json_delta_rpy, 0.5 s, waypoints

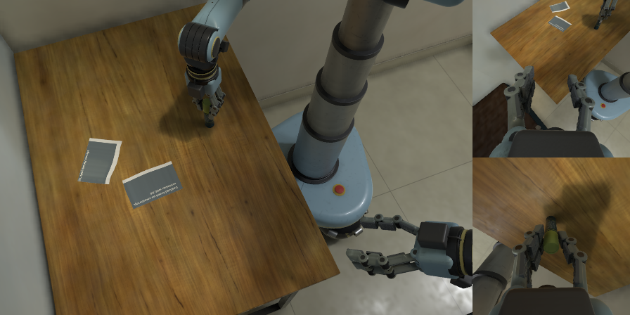R 277 -274 825, -1 1 -100, 1 -100 -1, 23. L 512 137 1005, 6 -80 -60, -100 0 -9, 56. Camera 768 28 1670, -42 -19 -89, -41 91 0

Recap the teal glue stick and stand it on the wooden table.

{"right": {"position": {"x": -0.8, "y": -0.4, "z": -0.3}, "rotation": {"roll": 0.0, "pitch": -0.1, "yaw": 0.0}, "grip": 0.53}, "left": {"position": {"x": 0.0, "y": 0.1, "z": 0.1}}}
